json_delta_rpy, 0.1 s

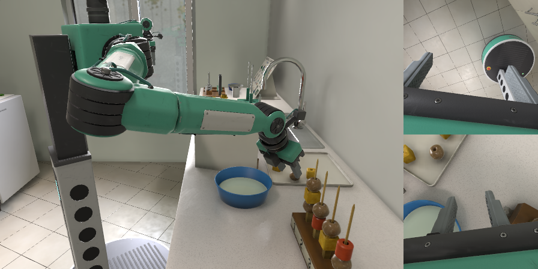R 358 -630 1032, 57 3 -82, 6 -100 0, 43. L 442 513 1217, 0 0 -100, 0 -100 0, 110. Base. Camera -229 -1082 1409, 51 78 -36, 84 -55 -1

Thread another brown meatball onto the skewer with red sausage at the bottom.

{"right": {"position": {"x": 21.5, "y": 12.3, "z": -9.0}, "rotation": {"roll": -0.1, "pitch": 0.1, "yaw": 2.6}}}
